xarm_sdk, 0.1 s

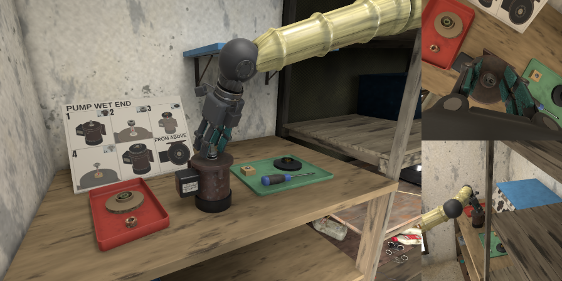R 868 -6 174, 45 3 -89, 7 -100 0, 47. Camera 392 316 365, 79 -54 -30, -57 -82 -3
arm.set_servo_cartesian([868.4, -5.9, 173.9, 179.9, -26.9, 4.1])
arm.set_gripper_position(360)

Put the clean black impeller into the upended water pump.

arm.set_servo_cartesian([868.4, -11.2, 205.6, 179.9, -26.9, 3.6])
